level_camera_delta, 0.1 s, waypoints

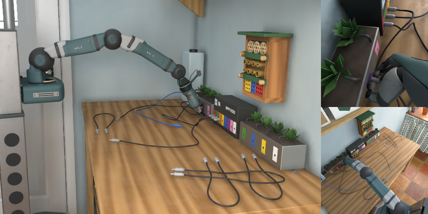R 218 443 1923, 48 60 64, 12 67 -73, 6, tips 17 32 107, 18 63 108, 6 44 71. Base. Camera 479, 0 22 97, 100 -2 0

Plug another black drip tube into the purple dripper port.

R490501497499500500507t501497499i499502500m500500504 B500500500
